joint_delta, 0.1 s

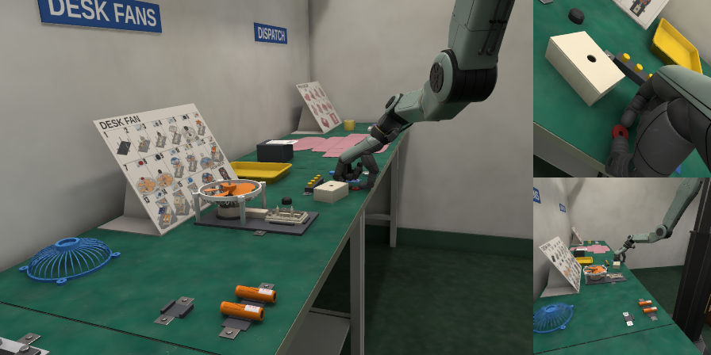R joints 66 18 63 36 -68 -76, 403 -426 798, 0 0 -100, 100 1 0, 7, tips 23 36 129, 24 72 131, 8 52 83, -13 48 74. Torso joints 782. Base. Camera 180 750 1156, 38 -89 -25, -92 -38 -6

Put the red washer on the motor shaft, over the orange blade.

R500500498500501499493t500504499i501497498m500500497r500500498 B500500500
